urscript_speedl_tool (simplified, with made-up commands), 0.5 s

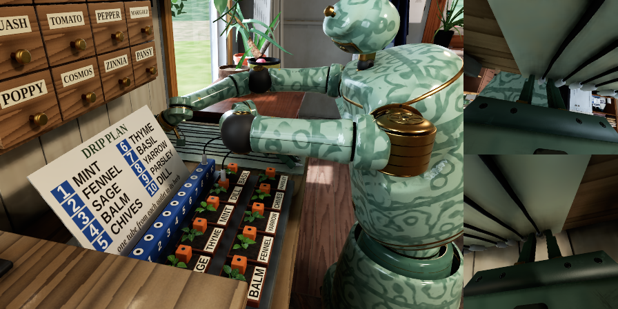R -313 470 1042, -71 68 17, -24 0 -97, 21. L 183 470 905, 71 67 -22, 31 -1 95, 25. Base. Camera 463, 0 44 90, 100 1 0

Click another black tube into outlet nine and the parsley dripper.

right: speedl(in_tool([-0.001, -0.001, -0.006, 0.00, 0.00, 0.00]), a=5)
right: rq_move(255)
left: speedl(in_tool([-0.008, 0.000, -0.008, 0.00, -0.01, 0.00]), a=5)
left: rq_move(255)
set_base([0.000, 0.000, 0.000])
